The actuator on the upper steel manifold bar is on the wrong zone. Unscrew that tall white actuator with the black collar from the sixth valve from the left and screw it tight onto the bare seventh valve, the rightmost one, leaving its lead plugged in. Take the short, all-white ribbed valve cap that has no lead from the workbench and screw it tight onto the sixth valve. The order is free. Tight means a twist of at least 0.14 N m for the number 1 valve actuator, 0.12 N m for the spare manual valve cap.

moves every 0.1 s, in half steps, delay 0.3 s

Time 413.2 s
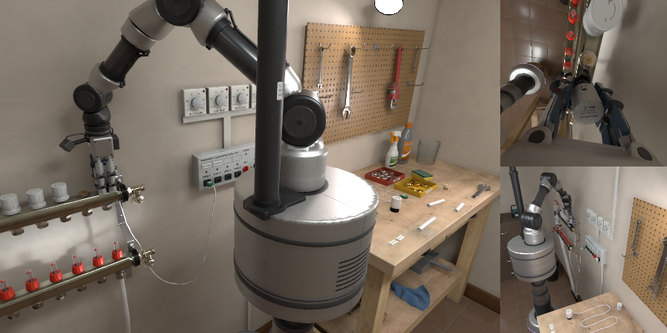C520 R397597469491599512443485581043e465481450

hold
hold
hold
hold
hold
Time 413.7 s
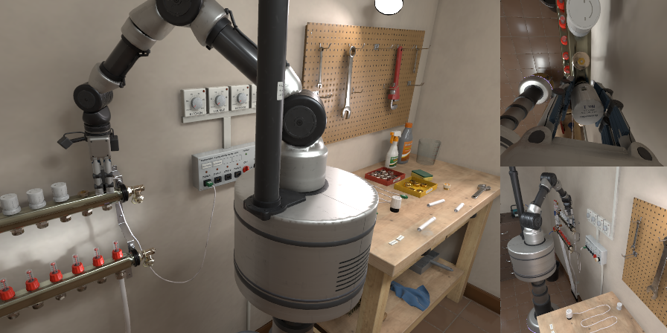C520 R397597468491599511461486591042e465480450

hold
R494498499507502504500
R494498499505512505500
R492498498504532507500
R492498498504536509500
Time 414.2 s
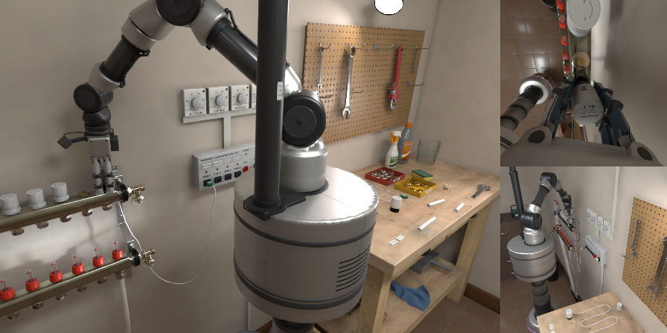C520 R397597468491599511461486591042e465480450

R492498498504522509500
hold
R492496498504504507490
hold
hold
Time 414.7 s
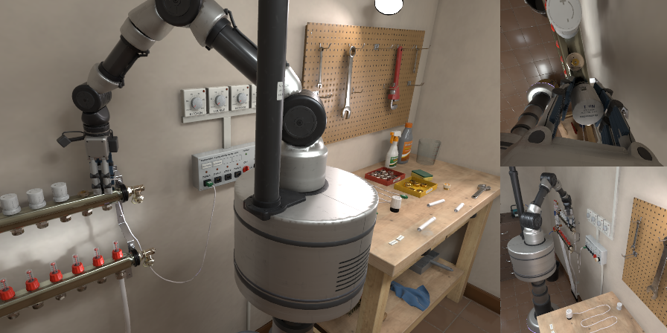C520 R397597468492599512478486597041e464481450

hold
hold
R492496498505502505515
hold
hold
hold
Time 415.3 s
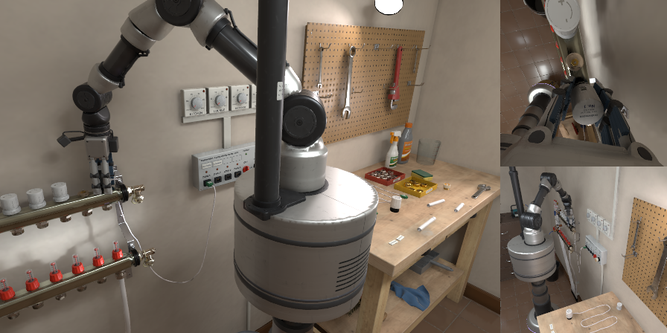C520 R397597468491599512479486597041e464481450

hold
hold
hold
hold
hold
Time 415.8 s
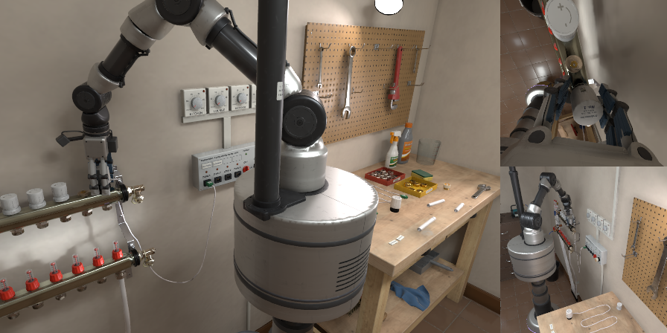C520 R396596468489598514480484597058e465480449

R500454498
R503406497
R510380494498498500500
R522390495497492497500
R537420501492482492500
R556450506487474486500
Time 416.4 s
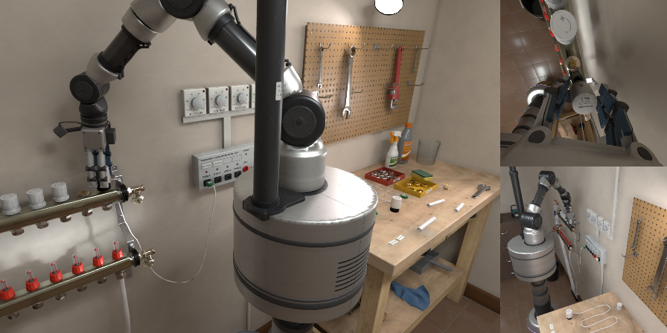C520 R396587468489598514480484597058e469476448

R571472512486468484500
R581484514487466484500
R595496524491468487500
R605504533496472493500
R610508538499476498500
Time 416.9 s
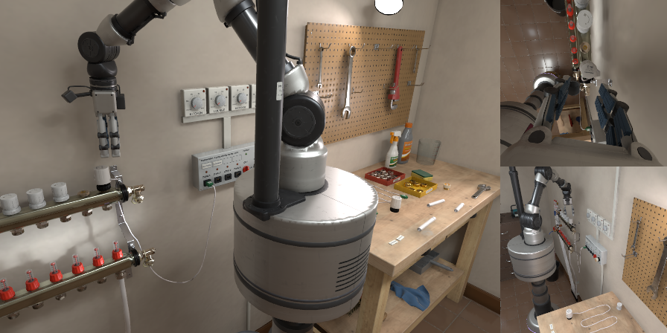C520 R407568468495600505463493592058e482466449

R608510538498478500500
R607514542500476498500
R606516548500476498500
R603516551500476498500
R602518555500476498500
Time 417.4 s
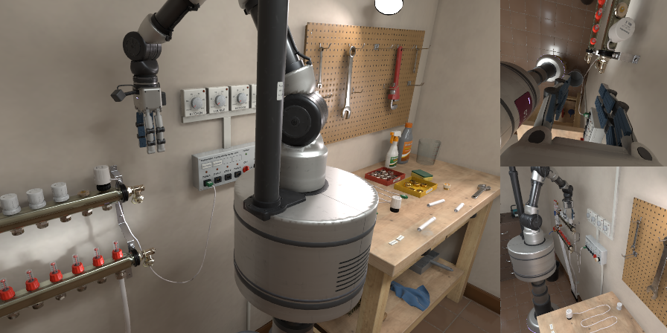C520 R434568476499600500440500580058e498458451

R597522558502476499500
R594524561502476499500
R593526563500474498500
R593526563500474498500
R595526564502474499500
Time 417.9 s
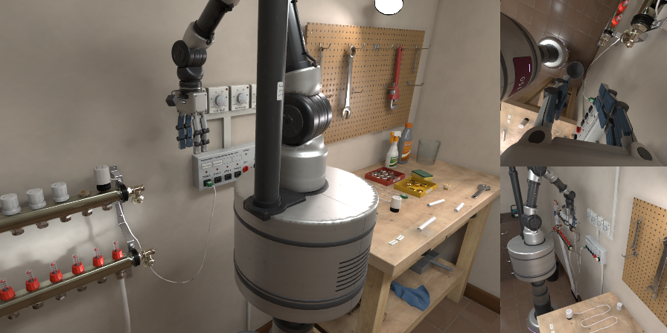C520 R461573490499600500424500565058e511454453

R595526564502474499500
R593526565502476499500
R590528566503476497500
R590532568503476497500
R590536566503476497500
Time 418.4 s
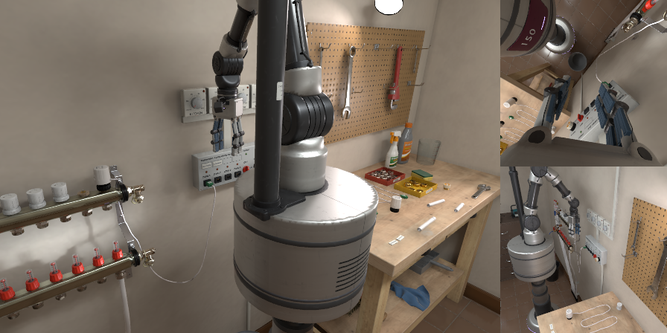C520 R486580506499600500411499545058e516455460

R588538568505478497500
R586540569505478497500
R583542571505480497500
R581546570507480498500
R581550570507480498500
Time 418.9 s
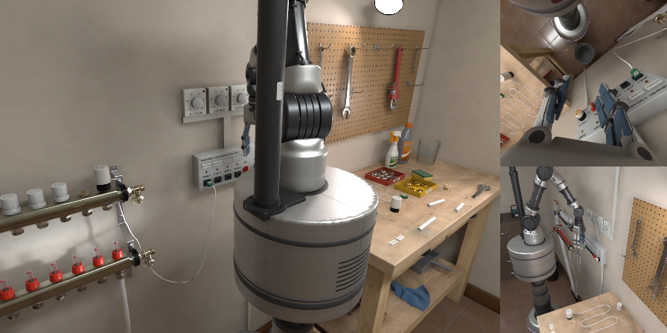C520 R510588523499600501403499525058e522459474

R579552572507482498500
R574554573509484498500
R574556573509482498500
R574556575509484498500
R573558577511484499500
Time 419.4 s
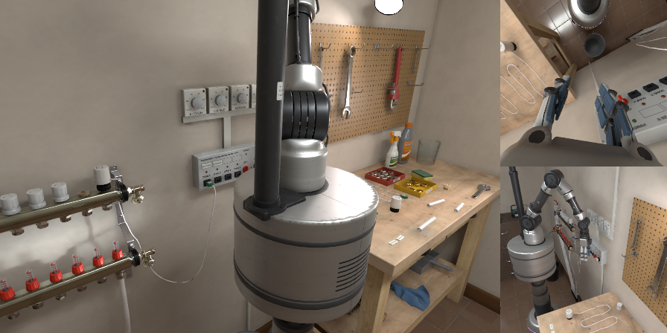C520 R531601541499600505400499507058e531468492

R568560579513486499500
R564558580513488499500
R559558583515490500500
R554558586516492500500
R551560591518494503500
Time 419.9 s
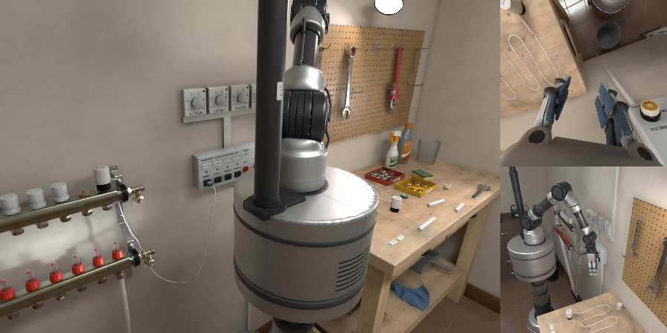C520 R550615560498599513400499492058e543484506

R547558592518494503500
R544560594520496501500
R540558595520496501500
R540558595520498503500
R537554590520498503500
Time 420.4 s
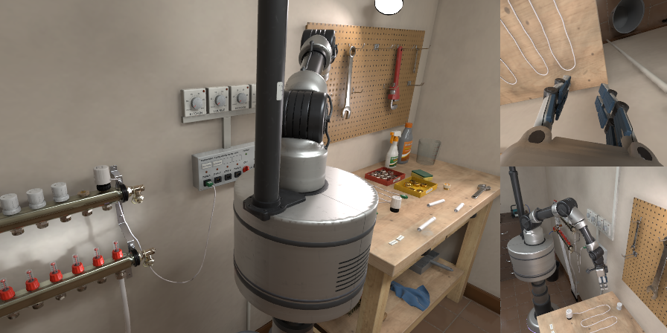C520 R565631582495597525401499484058e553505517

R523536557514498502500
R506514524
R499500506
hold
hold
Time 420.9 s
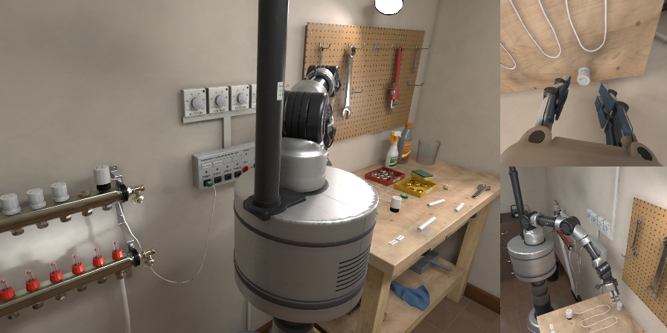C520 R575644604492592539402500481058e559529522

hold
R498500501
R500502502
R500502502
hold
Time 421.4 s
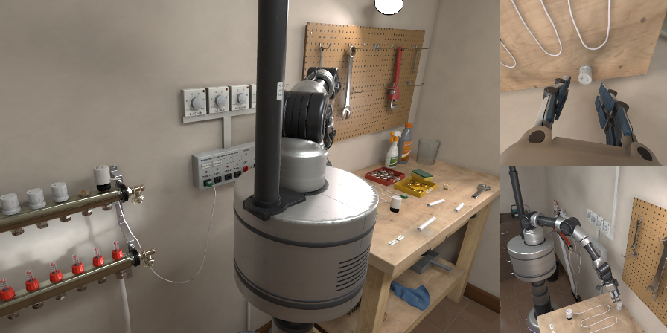C520 R575644604492591540402500481058e559530522

hold
R499522506500500500492
R497544514
R496558516
R497552518
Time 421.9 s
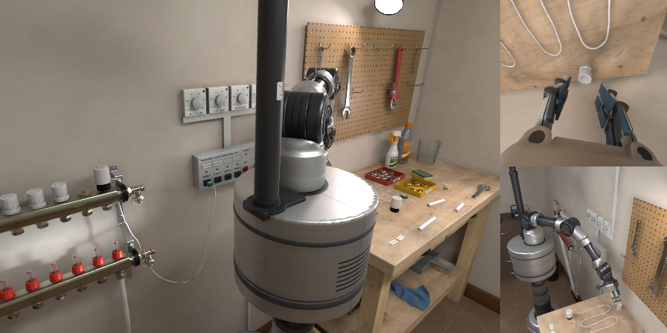C520 R574645604492591540402500481058e559530522

R496552516
R496550516
R497542514
R498528508
R499512504
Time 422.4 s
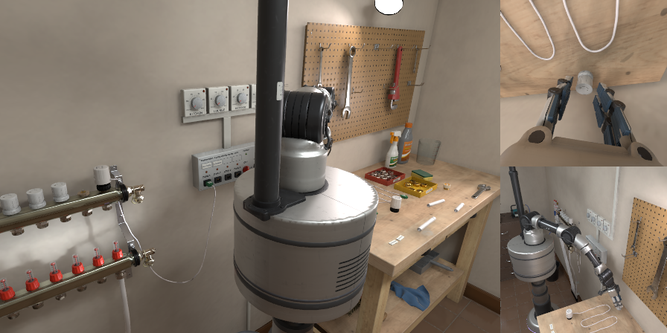C520 R573657608492592539402500481050e558547523

hold
hold
hold
hold
hold
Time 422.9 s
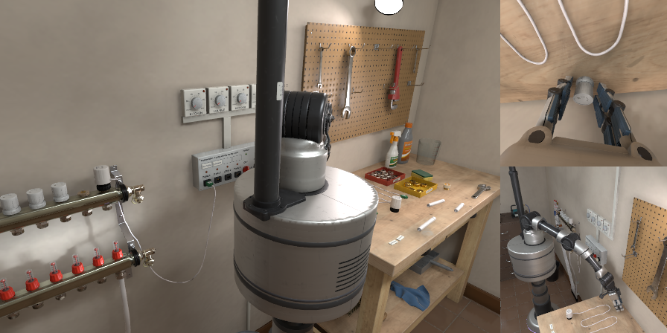C520 R573664610492592540402500481050e557557521

hold
R500498498
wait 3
R500502500500500500478
hold
hold
